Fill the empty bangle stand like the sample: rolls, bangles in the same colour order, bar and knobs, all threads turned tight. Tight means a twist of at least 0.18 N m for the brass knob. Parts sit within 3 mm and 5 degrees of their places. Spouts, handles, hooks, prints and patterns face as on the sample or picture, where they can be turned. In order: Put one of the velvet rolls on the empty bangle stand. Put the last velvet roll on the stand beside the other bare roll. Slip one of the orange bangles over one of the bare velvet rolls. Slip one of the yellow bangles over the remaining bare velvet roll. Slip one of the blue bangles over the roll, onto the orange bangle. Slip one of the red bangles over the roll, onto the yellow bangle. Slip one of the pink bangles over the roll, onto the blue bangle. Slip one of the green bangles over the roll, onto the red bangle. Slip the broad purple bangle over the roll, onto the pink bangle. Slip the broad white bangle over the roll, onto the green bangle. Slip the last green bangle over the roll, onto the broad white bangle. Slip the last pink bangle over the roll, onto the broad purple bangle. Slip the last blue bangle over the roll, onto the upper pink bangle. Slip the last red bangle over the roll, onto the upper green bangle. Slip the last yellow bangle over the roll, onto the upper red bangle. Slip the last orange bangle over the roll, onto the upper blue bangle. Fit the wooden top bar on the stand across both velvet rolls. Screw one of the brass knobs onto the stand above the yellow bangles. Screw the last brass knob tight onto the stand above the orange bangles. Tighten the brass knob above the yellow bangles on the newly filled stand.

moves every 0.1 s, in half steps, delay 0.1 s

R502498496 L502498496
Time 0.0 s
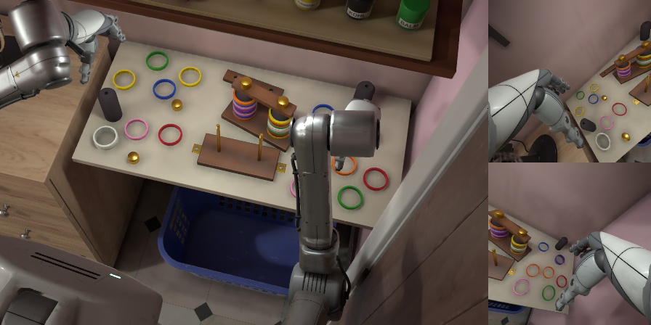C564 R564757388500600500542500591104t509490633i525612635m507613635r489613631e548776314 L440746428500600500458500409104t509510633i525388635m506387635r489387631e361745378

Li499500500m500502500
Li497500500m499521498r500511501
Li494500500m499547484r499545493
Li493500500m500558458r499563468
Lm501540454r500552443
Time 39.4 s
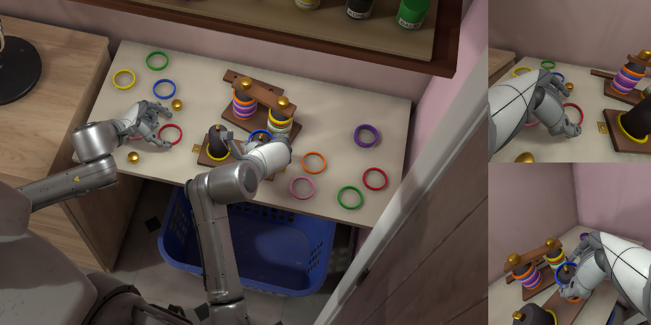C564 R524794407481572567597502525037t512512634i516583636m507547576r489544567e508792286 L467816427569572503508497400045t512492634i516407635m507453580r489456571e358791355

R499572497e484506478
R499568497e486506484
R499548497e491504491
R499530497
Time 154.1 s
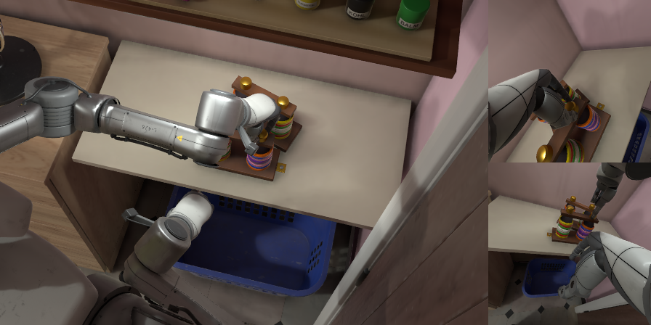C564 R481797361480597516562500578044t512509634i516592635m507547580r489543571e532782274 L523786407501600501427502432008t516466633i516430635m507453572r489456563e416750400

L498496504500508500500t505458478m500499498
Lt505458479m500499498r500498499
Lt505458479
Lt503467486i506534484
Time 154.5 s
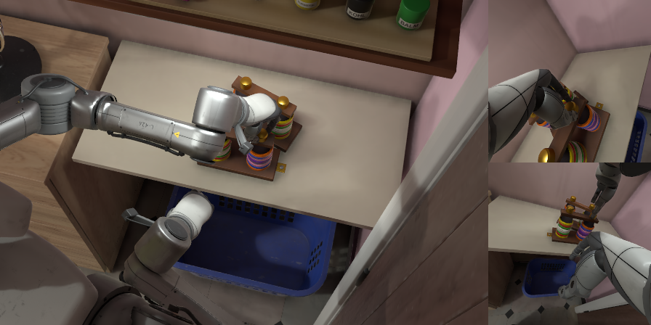C564 R481797361480597516562500578044t512509634i516592635m507547580r489543571e532782274 L523786407502600502423502436008t516466633i516430635m507452568r489454561e415749401

Lt501488497i502513497r500501500
Lt500501500i500499500m500500501r500501501
hold
Li500499500
Lt500499499i500499500
Lt500501499i500497500
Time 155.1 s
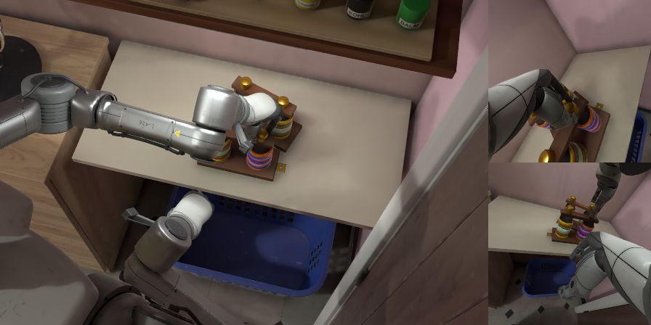C564 R481797361480597516562500578044t512509634i516592635m507547580r489543571e532782274 L523786407502600501422502437013t515470634i516429635m507452569r489454561e415749401

Lt499506499i500493500m500501503r500501503
Lt499507500m500501506r500501506
Li500497500m499500506r500501506
Lt500502501m499500507r500501506
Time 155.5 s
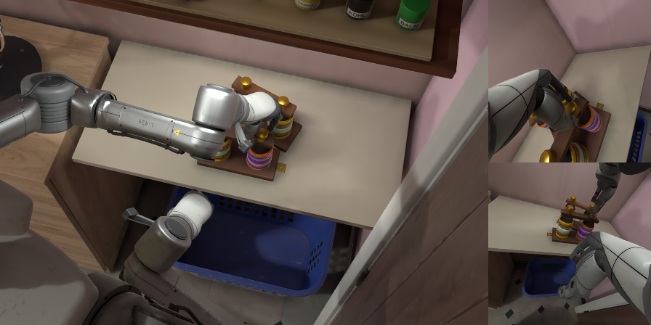C564 R481797361480597516562500578044t512509634i516592635m507547580r489543571e532782274 L523786407502600502422502437020t515475633i516423635m507453572r489455564e415749402

Lm500500506r500501504
L496494498t500499500m500501504
L496478498t500499500m500500502r500500501
L494458499r500500501
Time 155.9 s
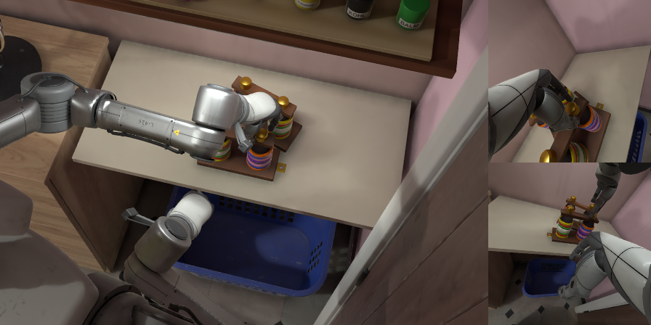C564 R481797361480597516562500578044t512509634i516592635m507547580r489543571e532782274 L523786407502600502422502437023t514477634i516422635m507453579r489457570e415749402

L478442504500498500500
L455440509500494500500e475480528
L429466516500490500500e448494527
L411496520500488500500
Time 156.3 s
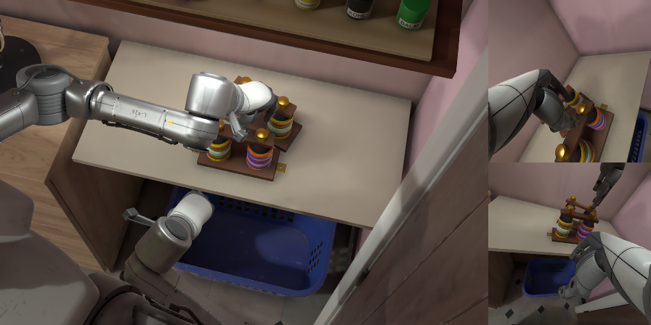C564 R481797361480597516562500578044t512509634i516592635m507547580r489543571e532783274 L519775408502600502423503436022t514476634i516422635m507453580r489457571e412745405

L411516520500488500500
L424526517499490502500
L450532510499494502500
L473536504
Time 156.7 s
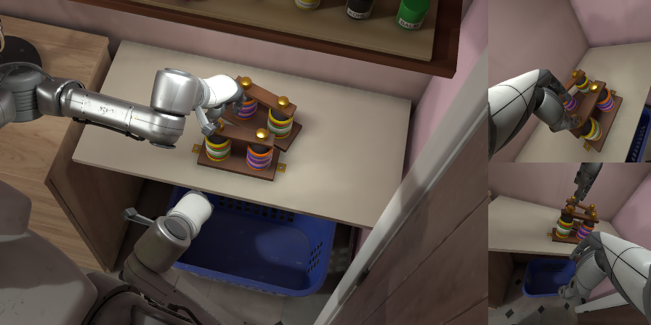C564 R481797361480597516562500578044t512509634i516592635m507547580r489543571e532782274 L502777412502600502429503430022t514476634i516422635m507453580r489457571e397750408

L488536501
L496532500
L499518497
hold
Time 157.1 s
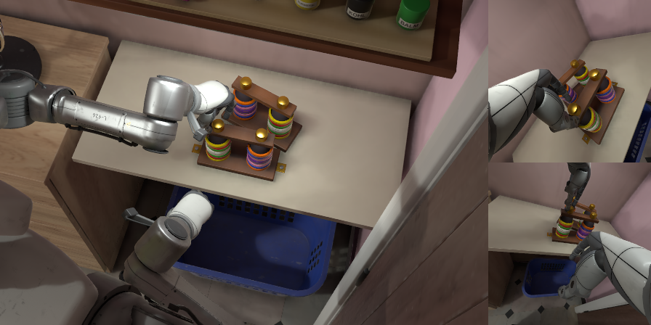C564 R481797361480597516562500578044t512509634i516592635m507547580r489543571e532782274 L499785413502600501429502429022t514476634i516422635m507453580r489457571e393754406

L498498499
hold
L498498499500496500500t500499500
L498498499500484500500t501496500i500504500
L498500499500470500500e523508489
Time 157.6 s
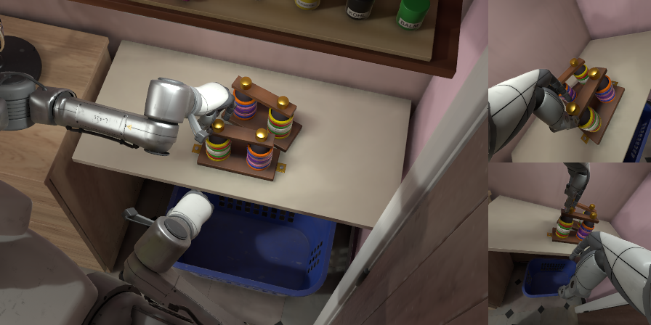C564 R481797361480597516562500578044t512509634i516592635m507547580r489543571e532782274 L499786413502600502431502427021t514475634i516423635m507453580r489457571e393754406

L498500499500462500500t501496500i500504500
L498498499500460500500t501497500i500504500
L498498499502464501500t501497500i500504500
L498498499502474501500t501496500i500504500
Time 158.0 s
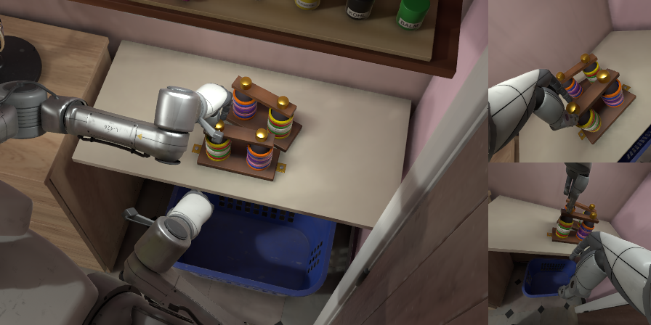C564 R481797361480597516562500578044t512509634i516592635m507547580r489543571e532783275 L499786413501600501453502412014t515471634i517428635m507453580r489457571e399757402

L498498499500486500500t500501500i500504500
L498498499i500504500
Lt501491498i501507498
L498498499502502501500t503473492i504524491m500500497r500500497
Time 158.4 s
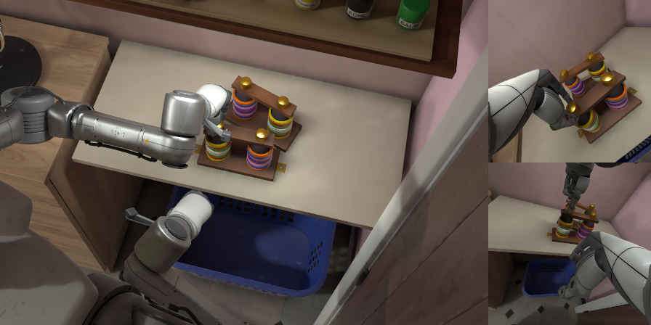C564 R481797361480597516562500578044t512509634i516592635m507547580r489543571e532783275 L499786413501600502462502408013t515472634i517431636m507453580r489457571e402758400

L499498497502508501500t505458482i507537481
L499496497500518500500t506455478i508541477m500500496r500500497
L498496499498534499500t505456478i508542476m500500497r500500497
L498496499500548500500t506456478m500500497r500500497e458478530
